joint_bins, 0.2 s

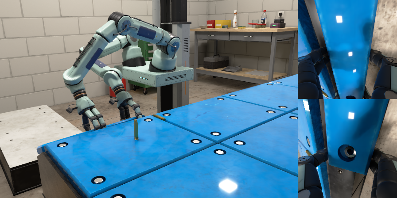R joints -8 101 57 80 94 -40 13, 451 419 -8, -3 66 -75, 0 -75 -66, 88, tips 0 -60 176, 15 51 177, -15 51 177. L joints 4 64 -6 75 -75 68 106, 667 416 -4, -9 50 -86, 0 -86 -50, 111, tips 0 68 176, 15 -65 178, -15 -65 178. Torso joints 300. Camera 1140 1493 483, -57 -78 -28, -80 60 -3

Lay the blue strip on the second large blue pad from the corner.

131 126 131 130 137 125 121 122 128 128 128 128 128 128 128 128 128 128 128 128 128 128 128 128 159 128 128 128 128 128 128 128 128 128 128
